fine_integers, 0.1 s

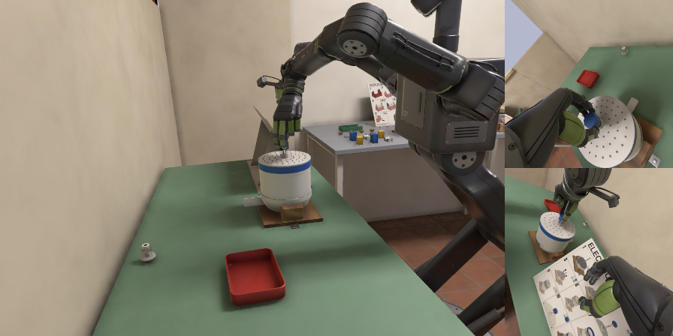R 445 -221 271, 0 1 -100, 72 69 1, 32, tips 15 23 124, 23 70 125, 6 70 125, -10 40 66, -22 39 59. L 491 67 214, 1 -1 -100, -31 -95 0, 24, tips 17 -27 124, 24 -66 126, 7 -66 125, -10 -43 56, -22 -42 51. Base. Camera 535 1030 457, 5 -95 -31, -100 -3 -7
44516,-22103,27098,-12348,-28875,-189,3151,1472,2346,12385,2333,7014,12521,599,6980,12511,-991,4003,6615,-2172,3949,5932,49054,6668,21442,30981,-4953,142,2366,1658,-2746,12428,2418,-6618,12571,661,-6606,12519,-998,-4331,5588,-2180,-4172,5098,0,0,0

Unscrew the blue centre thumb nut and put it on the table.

44544,-22125,27082,-12348,-28874,-187,3184,1468,2324,12386,2332,7034,12525,596,6999,12518,-998,3996,6575,-2128,3924,5856,49022,6954,23130,30847,-5764,118,858,1819,-4315,12032,2200,-5586,12296,647,-6012,12318,-1023,-4284,5542,-2139,-4170,5097,-6,0,-2
